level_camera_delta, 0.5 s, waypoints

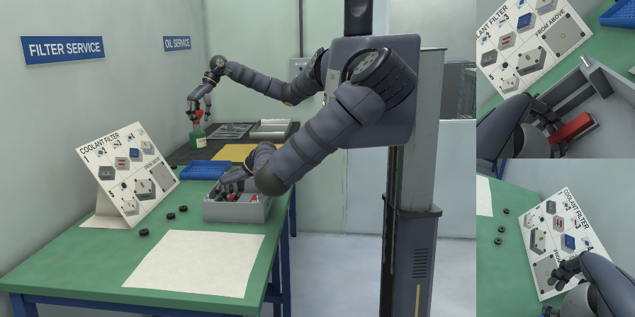R -161 275 1507, 0 100 0, -85 0 -53, 26, tips 15 27 124, 24 68 126, 7 67 125, -10 41 66, -22 39 60. L -61 519 1264, -16 99 4, 96 17 -23, 13, tips 16 -33 124, 24 -62 125, 6 -62 125, -10 -43 55, -22 -41 51. Base. Camera 1396, -2 28 96, 100 6 0

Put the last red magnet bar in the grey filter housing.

R500500500500502500499t500500500m500499500r500500500l500500500 L500501500500500500509t500505500i500495500m500495500r500500500l500500500 B500500499
